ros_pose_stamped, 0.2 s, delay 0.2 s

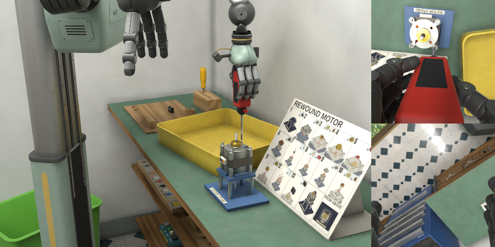R 362 -561 1349, 0 0 -100, 0 100 0, 126, tips 0 -75 145, 23 74 147, 0 74 147, -23 74 147. L 489 24 1126, 1 -2 -100, -54 84 -3, 35, tips 0 26 144, 23 -25 146, 0 -27 146, -23 -24 146. Base. Camera 628 -1426 1528, -20 92 -32, 98 20 -3
right_pose: {position: {x: 0.3619, y: -0.5607, z: 1.3486}, orientation: {x: 0.000, y: -1.000, z: -0.001, w: 0.001}}
right_gripper: {position: 0.1261}
right_thumb: {thumb_x: 0.0000, thumb_y: -0.0753, thumb_z: 0.1451}
right_index: {index_x: 0.0230, index_y: 0.0736, index_z: 0.1467}
right_middle: {middle_x: 0.0000, middle_y: 0.0737, middle_z: 0.1467}
right_ring: {ring_x: -0.0230, ring_y: 0.0736, ring_z: 0.1467}
left_pose: {position: {x: 0.4886, y: 0.0240, z: 1.1260}, orientation: {x: -0.281, y: 0.959, z: -0.013, w: 0.002}}
left_gripper: {position: 0.0351}
left_thumb: {thumb_x: 0.0000, thumb_y: 0.0257, thumb_z: 0.1440}
left_index: {index_x: 0.0230, index_y: -0.0248, index_z: 0.1461}
left_middle: {middle_x: 0.0000, middle_y: -0.0271, middle_z: 0.1465}
left_ring: {ring_x: -0.0230, ring_y: -0.0239, ring_z: 0.1461}
base: {forward: 0.0000, left: 0.0000, turn_left: 0.000}

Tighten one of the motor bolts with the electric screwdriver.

right_pose: {position: {x: 0.3620, y: -0.5604, z: 1.3487}, orientation: {x: 0.000, y: -1.000, z: 0.000, w: 0.001}}
left_pose: {position: {x: 0.4880, y: 0.0243, z: 1.1226}, orientation: {x: -0.281, y: 0.960, z: -0.016, w: 0.002}}
left_gripper: {position: 0.0207}
left_thumb: {thumb_x: 0.0000, thumb_y: -0.0114, thumb_z: 0.1260}
left_index: {index_x: 0.0230, index_y: -0.0019, index_z: 0.1382}
left_middle: {middle_x: 0.0000, middle_y: -0.0012, middle_z: 0.1375}
left_ring: {ring_x: -0.0230, ring_y: -0.0010, ring_z: 0.1374}
base: {forward: 0.0000, left: -0.0001, turn_left: 0.000}
